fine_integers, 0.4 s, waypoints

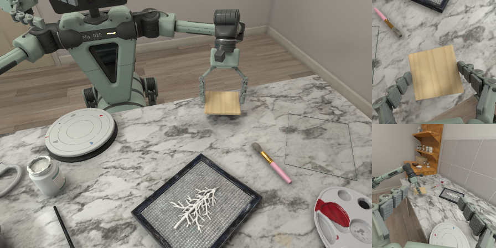R 427 -43 335, 56 81 -19, 81 -58 -10, 116. L 569 359 56, 40 -15 -91, -33 -94 1, 109. Camera 1149 115 549, -71 15 -68, 25 97 -4
42716,-4282,33502,-18340,-8511,-14412,11600,56871,35920,5599,29481,-5060,6542,10866

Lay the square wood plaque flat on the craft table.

42711,-4264,33505,-18349,-8510,-14416,11600,57232,41715,3035,30030,-3158,6686,9942
